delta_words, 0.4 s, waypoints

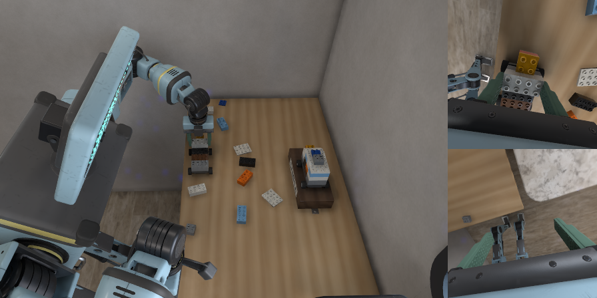R -109 771 293, 0 100 0, -6 0 -100, 110. L -93 993 934, 0 100 -1, 100 0 4, 63. Base. Camera 1066, 0 74 67, 100 0 0

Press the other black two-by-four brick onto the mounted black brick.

R right 1 away 1 tipaway 0 L away 2 tipaway 0 open 13 B500500500
